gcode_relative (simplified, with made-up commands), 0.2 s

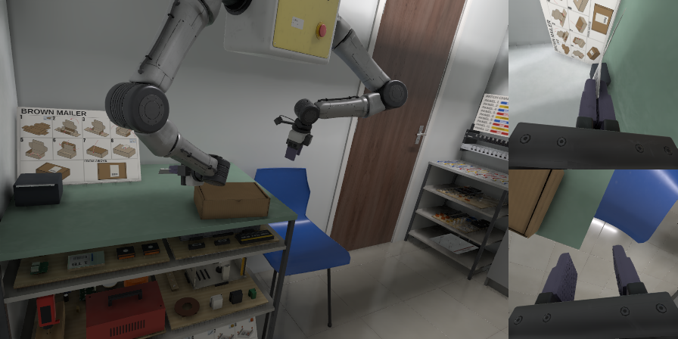R 15 -180 1047, 23 -11 -97, 31 -93 19, 47. L 180 223 986, 95 22 -23, -26 11 -96, 0. Base. Camera -653 741 1332, 65 -70 -31, -70 -71 13

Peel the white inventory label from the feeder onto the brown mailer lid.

T2 G91 G1 X-29.9 Y-43.6 Z1.9 A0.0 B-0.2 C-0.8 S0.3
